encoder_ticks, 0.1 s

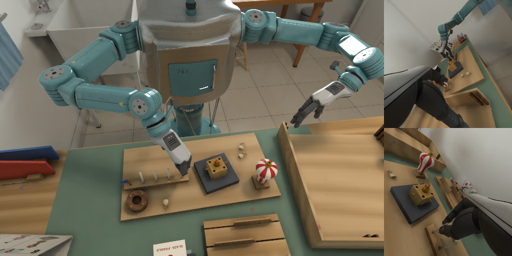R joints 104 41 -85 107 65 -63 42, 594 -105 82, 4 3 -100, 87 49 5, 0, tips 15 37 125, 16 55 126, 6 43 74. L joints 82 77 -54 99 127 -69 -53, 509 313 133, 8 -25 -97, -33 91 -26, 96, tips 15 12 123, 21 -106 124, 4 -106 125. Torso joints 159. Base. Camera 942 -124 668, -64 10 -76, 16 99 -1
3232,2516,1085,3269,2783,1335,2525,0,15,37,125,16,55,126,6,43,74,2978,2921,1434,3177,3491,1260,1450,96,15,12,123,21,-106,124,4,-106,125,159,0,0,2048

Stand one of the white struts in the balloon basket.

3238,2516,1089,3268,2791,1329,2523,0,16,44,122,17,50,123,6,43,71,2978,2921,1434,3177,3491,1260,1450,96,15,12,123,21,-106,124,4,-106,125,159,0,0,2048
